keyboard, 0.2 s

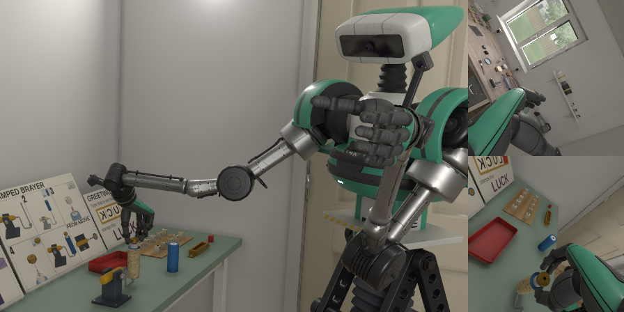R -267 508 1651, -1 100 -1, 52 2 85, 33, tips 15 23 124, 24 71 125, 6 71 125, -10 40 66, -21 39 59. L 139 49 737, -91 -15 -38, -36 -14 92, 96, tips 15 12 123, 21 -106 124, 4 -106 125, -13 -107 122, -28 -104 102. Base. Camera 658, 1 15 99, 100 -5 0

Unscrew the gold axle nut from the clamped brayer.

R> x8 thumb 0 4 0 index 0 -5 0 middle 0 -5 0
